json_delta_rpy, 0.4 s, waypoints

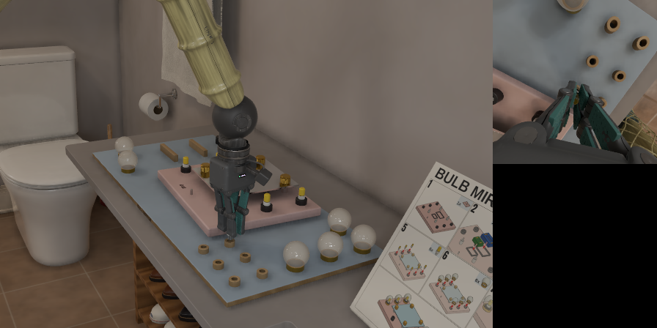R 594 -504 61, 0 0 -100, -100 0 0, 8. Camera -125 -1363 652, 61 70 -38, 76 -65 4

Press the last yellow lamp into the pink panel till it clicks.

{"arm": {"position": {"x": 30.7, "y": 30.4, "z": 62.2}, "rotation": {"roll": -0.1, "pitch": -0.1, "yaw": 0.0}, "grip": 0.00}}
